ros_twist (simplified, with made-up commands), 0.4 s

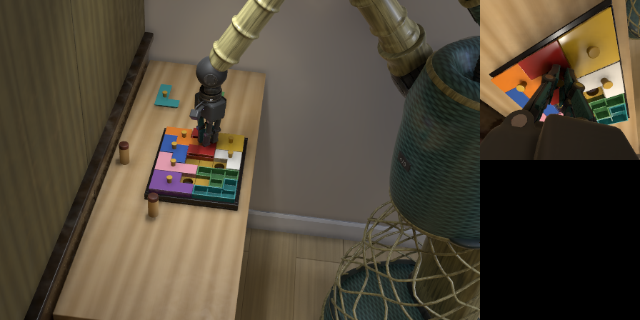R 648 -338 62, 0 0 -100, -38 92 -1, 12. Camera 1086 1117 1291, -27 -71 -65, -95 29 7

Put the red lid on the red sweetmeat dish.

twist: {linear: {x: 0.001, y: -0.001, z: -0.017}, angular: {x: 0.00, y: 0.00, z: 0.00}}
gripper: {position: 0.000}
